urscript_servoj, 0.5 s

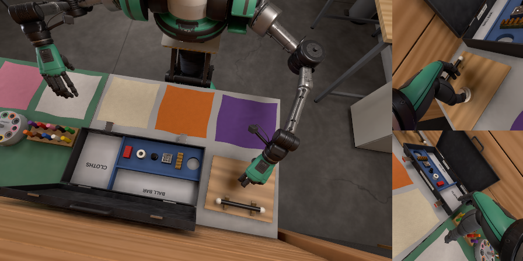R joints 5 72 33 119 88 -87 -2, 423 -370 1060, 0 0 -100, 91 42 0, 96, tips 15 -12 123, 21 106 124, 4 106 125, -13 107 122, -28 104 102. L joints 82 59 -75 77 91 -53 -16, 628 326 903, 0 0 -100, -87 49 0, 49, tips 15 -16 124, 24 -82 125, 6 -79 125, -10 -40 66, -21 -39 59. Torso joints 233. Base. Camera 774 134 1687, -35 -4 -94, -16 99 1
servoj([0.0850, 1.2536, 0.5679, 2.0746, 1.5428, -1.5161, -0.0360]) # right
rq_move(0) # right
set_thumb([0.015, -0.012, 0.123]) # right
set_index([0.021, 0.106, 0.124]) # right
set_middle([0.004, 0.106, 0.125]) # right
set_ring([-0.013, 0.107, 0.122]) # right
set_little([-0.028, 0.104, 0.102]) # right
servoj([1.4280, 1.0260, -1.3144, 1.3374, 1.5834, -0.9198, -0.2709]) # left
rq_move(125) # left
set_thumb([0.015, -0.016, 0.124]) # left
set_index([0.024, -0.082, 0.125]) # left
set_middle([0.006, -0.079, 0.125]) # left
set_ring([-0.010, -0.040, 0.066]) # left
set_little([-0.021, -0.039, 0.059]) # left
set_torso([0.233])
set_base([0.000, 0.000, 0.0000])

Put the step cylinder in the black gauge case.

servoj([1.3907, 1.0178, -1.2909, 1.2457, 1.6402, -0.9131, -0.3934]) # left
rq_move(117) # left
set_thumb([0.015, -0.013, 0.124]) # left
set_index([0.024, -0.080, 0.125]) # left
set_middle([0.006, -0.081, 0.125]) # left
set_ring([-0.010, -0.040, 0.065]) # left
set_base([0.000, 0.000, -0.0001])
